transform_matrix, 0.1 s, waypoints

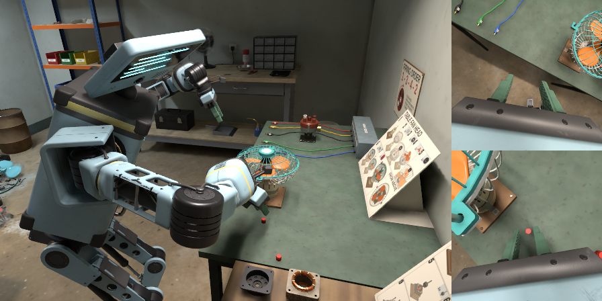R 520 -145 860, 43 26 -86, 51 -86 0, 27. L 432 286 1042, 42 -6 -91, -15 -99 0, 55. Base. Camera 328 -951 1467, 9 90 -43, 99 -12 -4
right matrix: 0.742 0.512 0.432 0.520 0.444 -0.859 0.256 -0.145 0.502 0.002 -0.865 0.860; gripper: 0.027
left matrix: 0.896 -0.151 0.419 0.432 -0.137 -0.989 -0.062 0.286 0.423 -0.002 -0.906 1.042; gripper: 0.055
base: 0.000 0.000 0.000

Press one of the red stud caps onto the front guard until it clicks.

right matrix: 0.743 0.512 0.430 0.520 0.444 -0.859 0.256 -0.145 0.501 0.001 -0.866 0.842
left matrix: 0.896 -0.150 0.419 0.432 -0.137 -0.989 -0.062 0.285 0.423 -0.002 -0.906 1.042
